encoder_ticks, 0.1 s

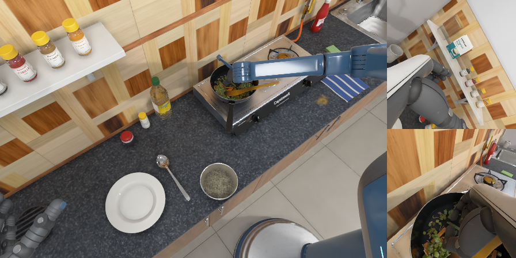R joints -18 48 3 98 7 -82 139, 487 -758 154, 40 -14 -90, -48 -88 -7, 5, tips 24 48 155, 25 86 157, 9 62 104, -14 59 93, -30 56 84. L joints 34 20 -12 100 73 -54 65, 829 66 676, 2 -100 0, -98 -2 19, 136, tips 21 15 175, 30 -148 177, 6 -149 178, -18 -150 173, -40 -147 146. Torso joints 742. Camera 471 118 1123, 13 -50 -86, -98 -17 -5
1839,2598,2081,3160,2128,1115,3628,5,24,48,155,25,86,157,9,62,104,-14,59,93,-30,56,84,2431,2275,1915,3183,2883,1431,2792,136,21,15,175,30,-148,177,6,-149,178,-18,-150,173,-40,-147,146,742

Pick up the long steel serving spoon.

1819,2620,2109,3211,2154,1075,3624,5,24,47,155,26,86,157,8,62,105,-14,58,93,-30,56,84,2431,2275,1915,3183,2883,1431,2791,136,21,15,175,30,-148,177,6,-149,178,-18,-150,173,-40,-147,146,743
